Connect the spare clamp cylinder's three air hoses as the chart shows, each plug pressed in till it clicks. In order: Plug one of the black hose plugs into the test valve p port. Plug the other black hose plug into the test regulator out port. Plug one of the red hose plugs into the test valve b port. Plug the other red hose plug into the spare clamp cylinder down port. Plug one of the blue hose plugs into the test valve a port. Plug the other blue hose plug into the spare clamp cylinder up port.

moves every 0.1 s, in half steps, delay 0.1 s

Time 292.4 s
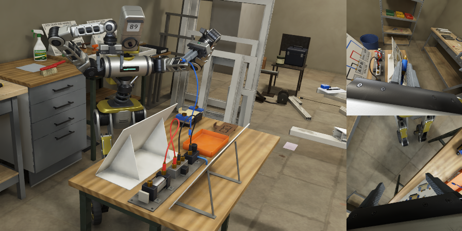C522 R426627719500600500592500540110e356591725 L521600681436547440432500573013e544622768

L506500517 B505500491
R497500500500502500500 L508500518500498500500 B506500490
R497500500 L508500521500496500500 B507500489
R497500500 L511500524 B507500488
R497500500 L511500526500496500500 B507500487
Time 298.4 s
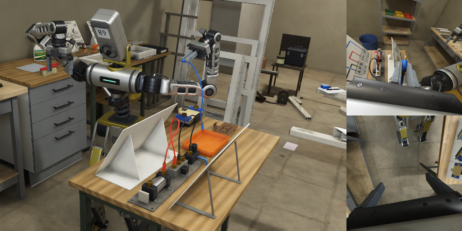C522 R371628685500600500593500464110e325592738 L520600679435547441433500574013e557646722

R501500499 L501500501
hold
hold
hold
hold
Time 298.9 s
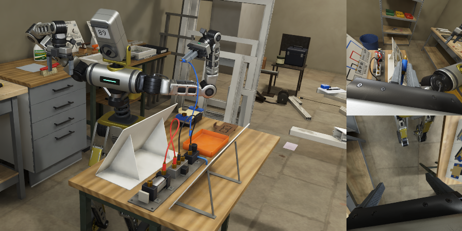C522 R371627685500600500594500465110e325592737 L521600680435547440432500573013e557646723

hold
hold
hold
hold
hold
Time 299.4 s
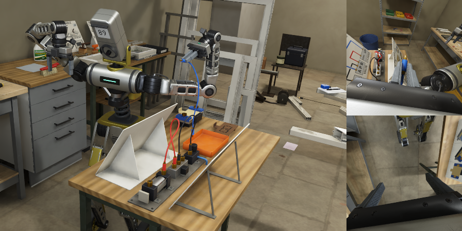C522 R371627685500600500594500465110e325592737 L521600680435547440432500573013e557646723

hold
hold
hold
hold
hold
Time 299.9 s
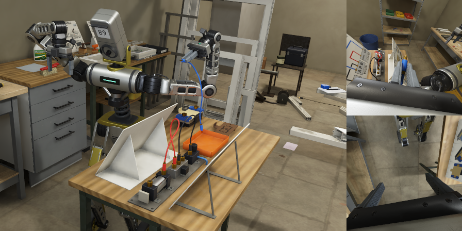C522 R371627685500600500594500465110e325592737 L521600680435547440432500573013e557646723

hold
hold
hold
hold
hold
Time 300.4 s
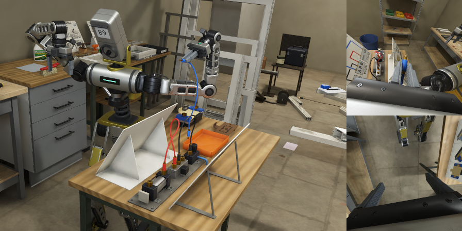C522 R371627685500600500594500465110e325592737 L521600680435547440432500573013e557646722

hold
hold
hold
hold
hold
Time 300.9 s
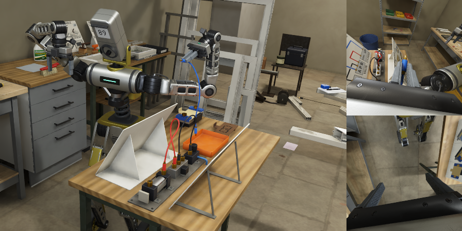C522 R371627685500600500594500465110e325592737 L521600680435547440432500573013e557646722

hold
hold
hold
hold
hold
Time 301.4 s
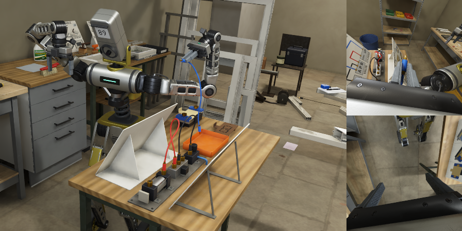C522 R371627685500600500594500465110e325592737 L521600680435547440432500573013e557646723

hold
hold
hold
hold
hold
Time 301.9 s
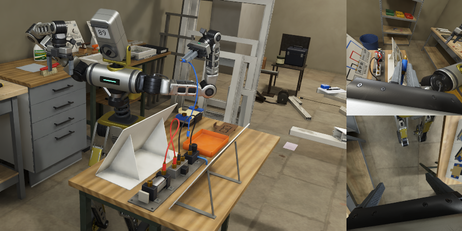C522 R371627685500600500594500465110e325592737 L521600680435547440432500573013e557646723

hold
hold
hold
hold
hold
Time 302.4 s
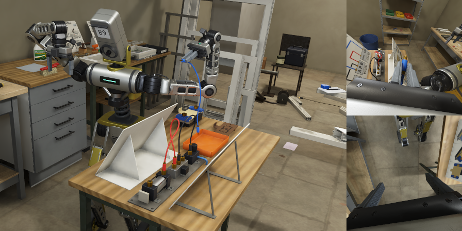C522 R371627685500600500594500465110e325592737 L521600680435547440432500573013e557646723

hold
hold
hold
hold
hold
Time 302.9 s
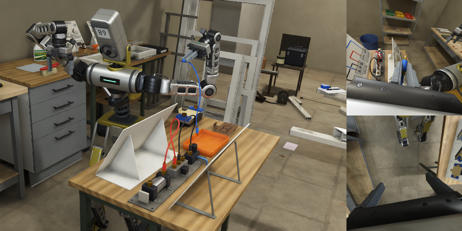C522 R371627685500600500594500465110e325592737 L521600680435547440432500573013e557646723

hold
hold
hold
hold
hold
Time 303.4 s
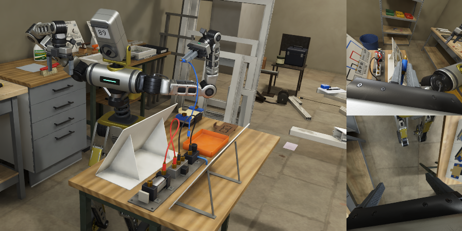C522 R371627685500600500594500465110e325592737 L521600680435547440432500573013e557646722

hold
hold
hold
hold
hold
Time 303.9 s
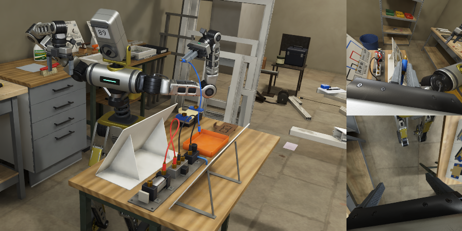C522 R371627685500600500594500465110e325592737 L521600680435547440432500573013e557646723

hold
hold
hold
hold
hold
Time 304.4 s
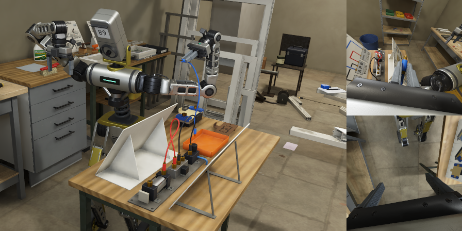C522 R371627685500600500594500465110e325592737 L521600680435547440432500573013e557646723

hold
hold
hold
hold
hold
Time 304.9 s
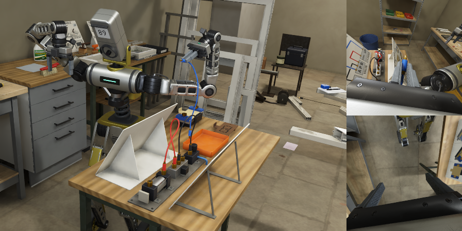C522 R371627685500600500594500465110e325592737 L521600680435547440432500573013e557646722

hold
hold
hold
hold
hold
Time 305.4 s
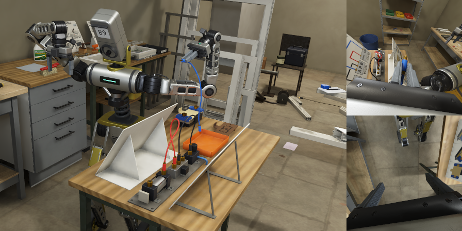C522 R371627685500600500594500465110e325592737 L521600680435547440432500573013e557646723

hold
hold
hold
hold
hold
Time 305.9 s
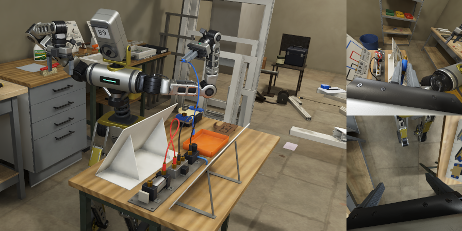C522 R371627685500600500594500465110e325592737 L521600680435547440432500573013e557646723

hold
hold
hold
hold
hold
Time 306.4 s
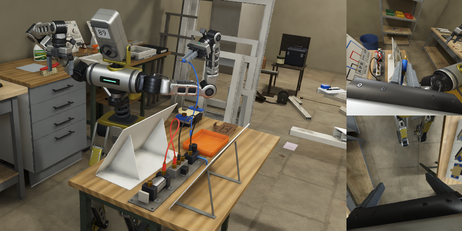C522 R371627685500600500594500465110e325592737 L521600680435547440432500573013e557646722

hold
hold
hold
hold
hold
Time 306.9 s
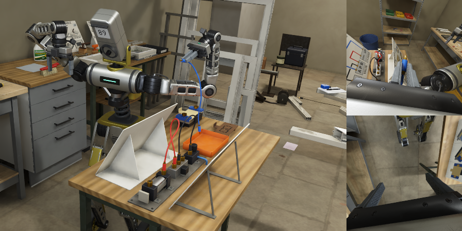C522 R371627685500600500594500465110e325592737 L521600680435547440432500573013e557646723

hold
hold
hold
hold
L518496489496496502500e498500511
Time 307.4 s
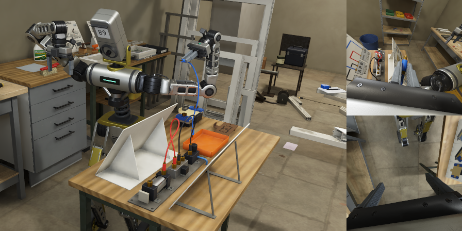C522 R371627685500600500594500465110e325592737 L521600680435547440432500573013e557646723

L539492476493492505500e494502527
L569486463482484511500e490512537
L594482454471476517500e492524523
L609480453470474518500e497530500
L613482455475476518500e501520487
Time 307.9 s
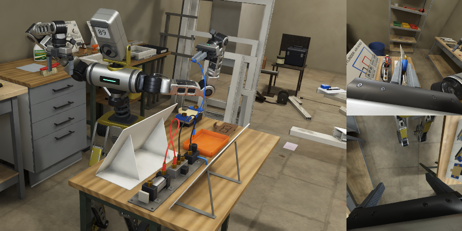C522 R371628685500600500594500465110e325591737 L535597672439533428424503565013e556648728

L613490455486480512500
L614496456496484504500
L611506453511484497500
L604516449525486491500
L580534435528488488500
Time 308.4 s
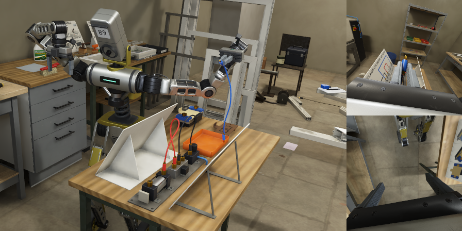C522 R371627685500600500594500465110e325591737 L566595660451522416414502551013e557644723

L555548423528488485500
L528554431530486476500
L508554447536486467500
L499550463537488463500
L498546473537490463500
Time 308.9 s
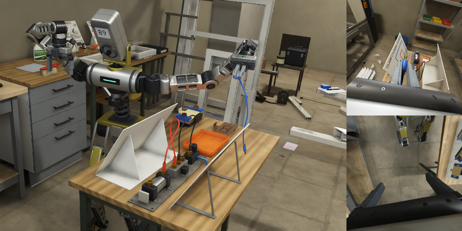C522 R371627685500600500594500465110e325591737 L579608643468554422409506541013e558631716

L498550476538492465500
L495556476538496467500
L482568472539510479500e496476478
L469582469537522493500e497484470
L459580468523532513500e503508465
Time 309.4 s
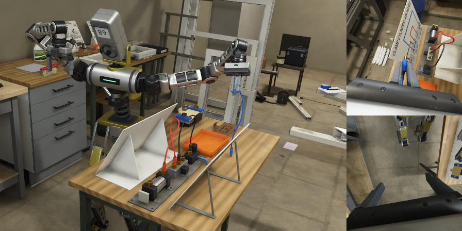C522 R371627685500600500594500465110e325591737 L577623636491584447412519544013e556623714

L451568471511532529500e504518469
L439566468515512522500e502506480
L432572464526486507500e498494487
L438574467528462499500e497490494
L452572475525446493500e497488497
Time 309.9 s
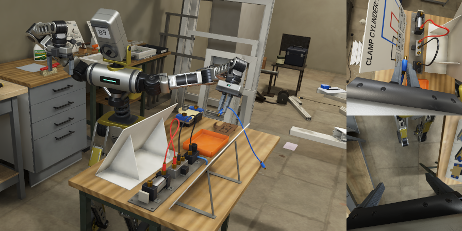C522 R371628685500600500594500465110e325592737 L560646625474592469416495554013e556623707

L464566483522438493500
L466564487518436498500
L463562490517434505500
L460560493520434513500
L460556496526436522500
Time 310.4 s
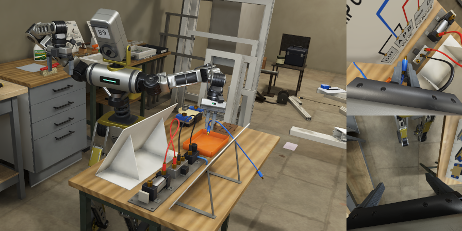C522 R371627685500600500594500465110e325591737 L550663621491597478400491502013e555620705

L459550497531440529500
L460542502534448531500
L462536506535454533500
L465532506537456531500
L465530506541458530500
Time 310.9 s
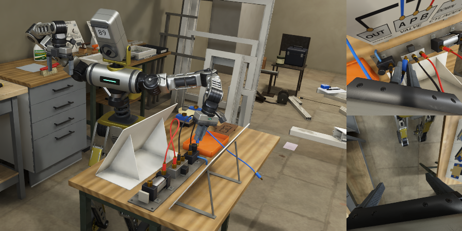C522 R371627685500600500594500465110e325592737 L539676621472596498419475447013e555624695

L466526507542458528500
L466526507544458527500
L468528508542462522500
L471528508537466516500
L478526507527472509500
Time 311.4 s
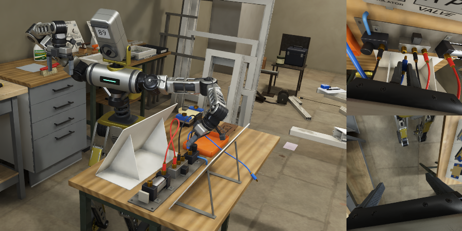C522 R371627685500600500594500465110e325592737 L530684623445582518453488412013e554633685

L485522505517480502500
L492514503508490500500
hold
L500500500
hold
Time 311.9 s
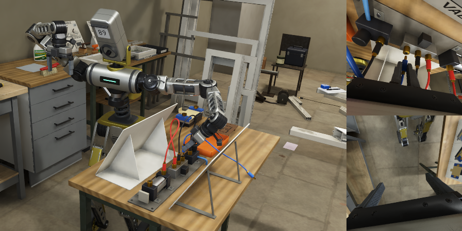C522 R371627685500600500594500465110e325592737 L526689624439577521468500405013e554634684

hold
L499508501501500501500
L496514502503500503500
L497516500503500503500
L500514500
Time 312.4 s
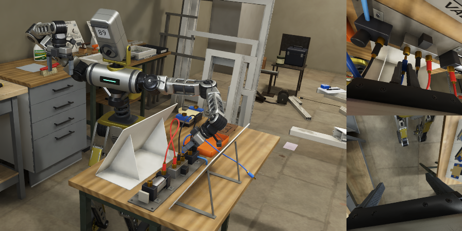C522 R371627685500600500594500465110e325592737 L526691625438576521468501405013e554636683

L500512500
L500510500
L499510501
L500512500
hold
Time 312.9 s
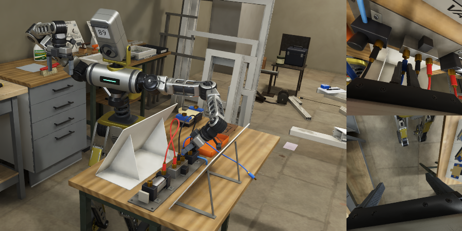C522 R371627685500600500594500465110e325591737 L526693625438575521468501405013e554636683

hold
L499504501
hold
L499506501
L499514501
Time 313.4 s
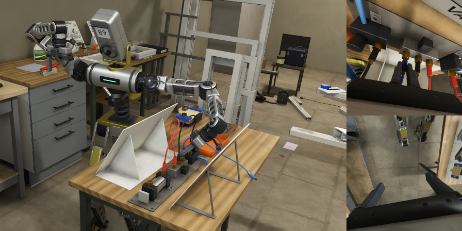C522 R371627685500600500594500465110e325592737 L526694625438575521468501405013e554636683

L496522502500500497500
L496530502500500494500
L494534503500500494500
L494530503
L494534503500502494500
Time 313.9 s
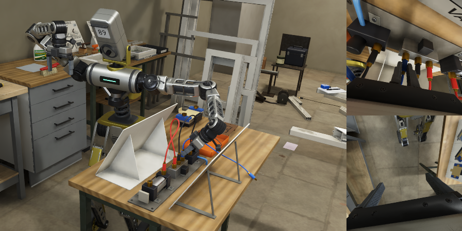C522 R371627685500600500594500465110e325591737 L526696625439576520469500405013e554636683

hold
hold
L497514503504500498500
L500500500504500501500
L500496500503500503500
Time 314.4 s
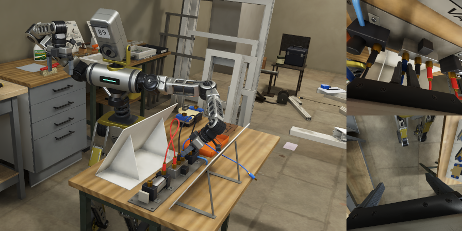C522 R371628685500600500594500465110e325592737 L526696625439576520468500405013e554636683

hold
hold
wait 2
L499498501
L500502500500500500513
hold
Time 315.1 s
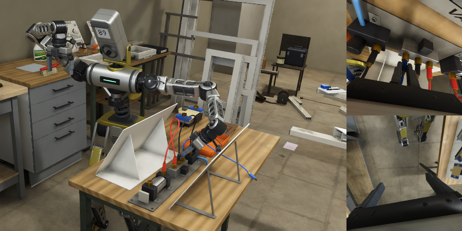C522 R371627685500600500594500465110e326591737 L526696625438576521468501405013e554636683

hold
hold
hold
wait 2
L510488495497500494500
L522474491492500488500
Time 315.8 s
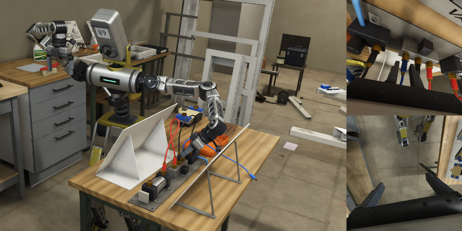C522 R371627685500600500594500465110e325592737 L526696624438576521468501405026e554636683

L533460485485500475500
L543448480482500467500e504474522
L552430480488500475500e502494510
L559418486495500487500
L570428510497496486500
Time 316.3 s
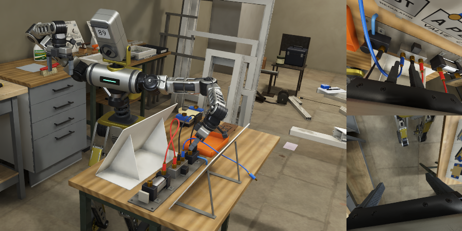C522 R371627685500600500594500465110e325591737 L538681620456589511468496405026e554633685

L577446538495492476512
L582466559489488468500
L585488567486486465510
L588504573483484465500e494448604
L588512573482482467510
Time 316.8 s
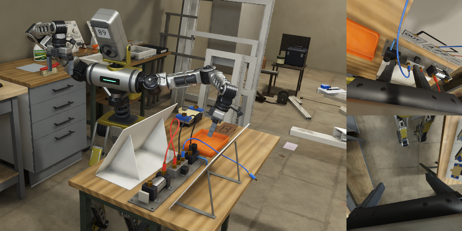C522 R371627685500600500594500465110e325591737 L557671631477597501476495403048e555619701

L589518569482480467500
L592524563485480467511
L594534554489478465500
L598544544493476461500
L594556525500474459500e500494492
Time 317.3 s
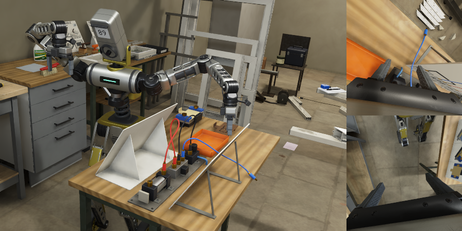C522 R371627685500600500594500465110e325592737 L585678650515598484493485401069e550611725

L585564502507472460500e509500452
L567568480510474463500e514508423
L545566468510480468503e515518416
L524550474505486477500e512520437
L511534485502492486500
